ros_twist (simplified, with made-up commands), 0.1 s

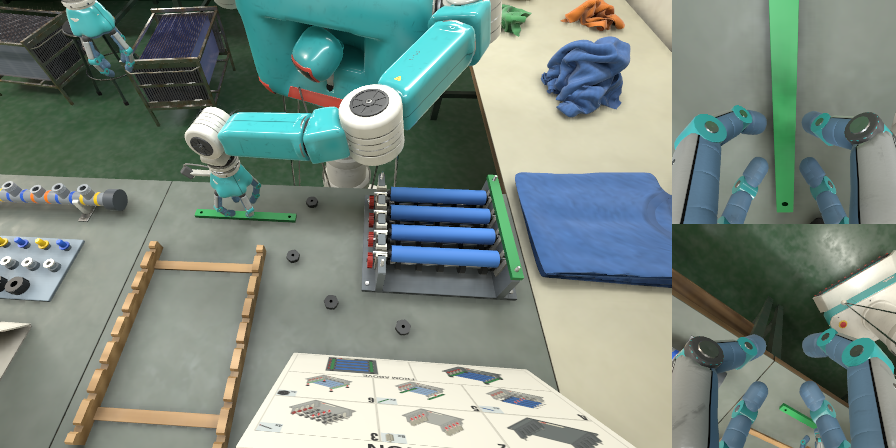R 303 -440 1001, 1 -1 -100, -23 97 -1, 40, tips 0 -27 123, 27 0 123, 0 27 123, -27 0 123. L 424 -75 806, 0 -1 -100, -43 -90 1, 40, tips 0 27 123, 26 0 123, 0 -27 123, -27 0 123. Base. Camera 753 337 1417, -50 -26 -83, -42 91 -3

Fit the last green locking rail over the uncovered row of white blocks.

right_twist: {linear: {x: 0.000, y: 0.000, z: 0.000}, angular: {x: 0.00, y: 0.00, z: 0.00}}
right_gripper: {position: 0.041}
right_thumb: {thumb_x: 0.000, thumb_y: 0.000, thumb_z: 0.000}
right_index: {index_x: 0.000, index_y: 0.000, index_z: 0.000}
right_middle: {middle_x: 0.000, middle_y: 0.000, middle_z: 0.000}
right_ring: {ring_x: 0.000, ring_y: 0.000, ring_z: 0.000}
left_twist: {linear: {x: -0.002, y: 0.002, z: -0.091}, angular: {x: 0.00, y: 0.00, z: 0.00}}
left_gripper: {position: 0.040}
left_thumb: {thumb_x: 0.000, thumb_y: 0.000, thumb_z: 0.000}
left_index: {index_x: 0.000, index_y: 0.000, index_z: 0.000}
left_middle: {middle_x: 0.000, middle_y: 0.000, middle_z: 0.000}
left_ring: {ring_x: 0.000, ring_y: 0.000, ring_z: 0.000}
cmd_vel: {linear: {x: 0.000, y: 0.000}, angular: {z: 0.00}}
